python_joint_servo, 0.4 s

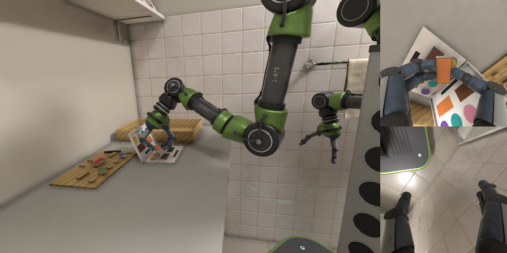R joints 4 -47 136 -1 -110 -4, 175 -226 738, 31 0 -95, 95 0 31, 126, tips 0 -75 146, 12 74 147, -12 74 147. L joints 22 1 118 -35 -89 -133, 438 446 842, 3 7 -100, 20 98 8, 23, tips 0 21 129, 12 -20 131, -12 -18 131. Torso joints 560. Base. Camera -248 741 1130, 81 -52 -26, -56 -83 -5
right.servo_j([0.069, -0.824, 2.368, -0.023, -1.923, -0.069])
right.gripper.move(0.126)
right.move_thumb(0.000, -0.075, 0.146)
right.move_index(0.012, 0.074, 0.147)
right.move_middle(-0.012, 0.074, 0.147)
left.servo_j([0.393, 0.020, 2.054, -0.612, -1.561, -2.319])
left.gripper.move(0.023)
left.move_thumb(0.000, 0.021, 0.129)
left.move_index(0.012, -0.020, 0.131)
left.move_middle(-0.012, -0.018, 0.131)
torso.move(0.560)
base.move(0.000, 0.000, 0.000)

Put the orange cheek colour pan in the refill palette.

right.servo_j([0.071, -0.823, 2.368, -0.023, -1.924, -0.072])
left.servo_j([0.312, 0.008, 2.075, -0.463, -1.468, -2.547])
left.gripper.move(0.008)
left.move_thumb(0.000, 0.018, 0.128)
left.move_index(0.012, -0.018, 0.130)
left.move_middle(-0.012, -0.016, 0.130)
